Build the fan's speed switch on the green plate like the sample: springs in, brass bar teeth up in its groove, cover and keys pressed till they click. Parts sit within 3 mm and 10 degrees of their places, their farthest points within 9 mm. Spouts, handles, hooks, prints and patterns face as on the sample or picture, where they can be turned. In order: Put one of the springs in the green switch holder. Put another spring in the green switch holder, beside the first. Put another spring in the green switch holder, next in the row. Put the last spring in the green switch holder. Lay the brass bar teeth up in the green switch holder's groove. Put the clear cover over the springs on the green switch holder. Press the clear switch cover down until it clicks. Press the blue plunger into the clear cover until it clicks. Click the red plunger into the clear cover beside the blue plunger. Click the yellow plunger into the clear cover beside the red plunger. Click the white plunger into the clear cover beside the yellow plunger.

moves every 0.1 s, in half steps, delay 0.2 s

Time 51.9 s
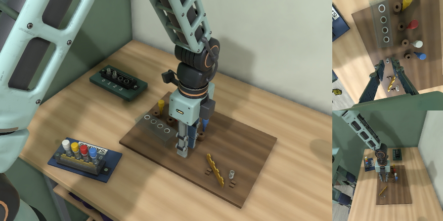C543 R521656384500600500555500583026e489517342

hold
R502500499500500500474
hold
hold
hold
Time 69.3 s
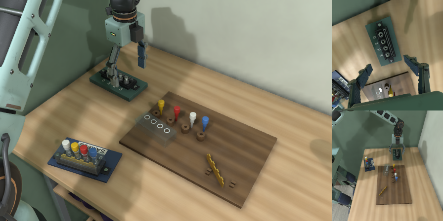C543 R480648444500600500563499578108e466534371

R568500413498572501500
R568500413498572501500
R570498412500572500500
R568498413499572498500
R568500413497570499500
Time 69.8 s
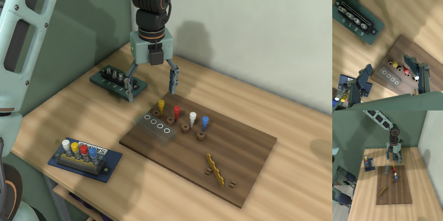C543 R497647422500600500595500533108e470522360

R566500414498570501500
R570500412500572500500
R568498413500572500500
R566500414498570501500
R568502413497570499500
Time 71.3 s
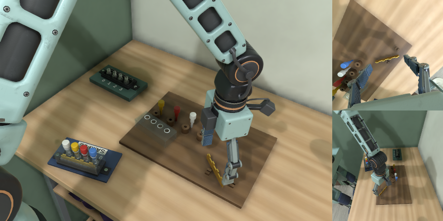C543 R538652370500600500533500406108e483518348

R495528504
R499532503
R500526500
hold
R500504500
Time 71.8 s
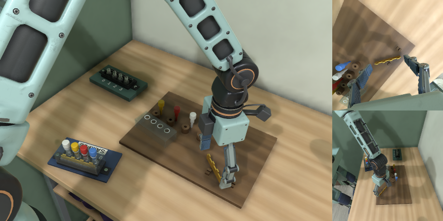C543 R537658370500600500533500406108e485520350

hold
hold
R500500500500498500465
hold
hold
hold
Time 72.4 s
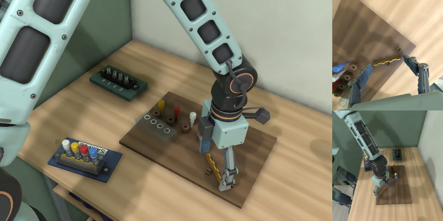C543 R537659370500600500534500406106e486521350

hold
hold
R498496501
R499480503
R497462503
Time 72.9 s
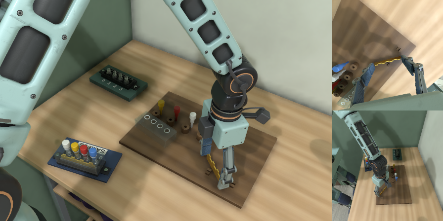C543 R537659370500600500534500406092e486521350

R480446519500498500500
R461440536500494500500
R442454553500488500500
R431474564502484499500
R429490569501484497500
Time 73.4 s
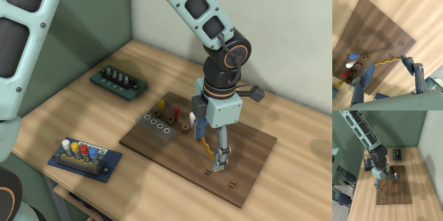C543 R531646376500600501537500407092e478515348

R429496573502484499500
R429500573502484499500
R431500574502484499500
R432500576504484498500
R433500578504482500500
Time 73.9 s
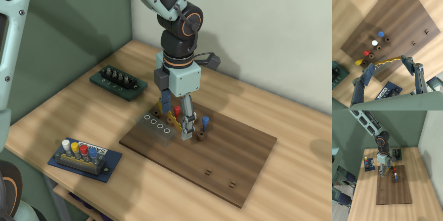C543 R511644395502600502551500414092e466513350

R437500578502484499500
R439500582502484499500
R440502584504482498500
R442500585504482500500e470526532
R445500586504484500500e471530534
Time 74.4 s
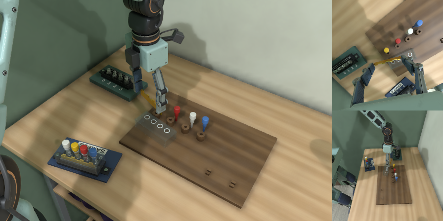C543 R493644417503600504564501423092e457517357

R446500588504484498500e478532535
R448500589504484498500
R450502588504482498500
R455506584504484500500
R457508579504484500500
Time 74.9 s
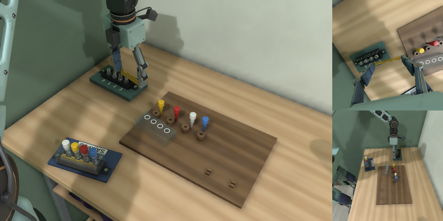C543 R478644441503600506576502435092e450525367

R468512559503488501500
R481514538502492499500
R493510518
R498502505503498501500
hold
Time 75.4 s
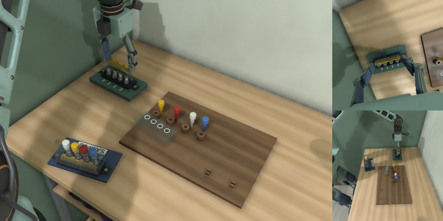C543 R470647456502600508582503443092e448537376

hold
R497514499510500498500
R496526495519500494500
R497524493
R498516496504500498500
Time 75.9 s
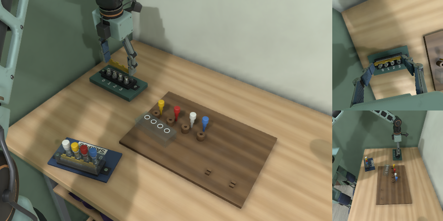C543 R469648457502599512583505444092e448536375

R501512497498500501500
R500510496497500503500
R502512495490500506500
R504514498483500507500
R503512501481500506500
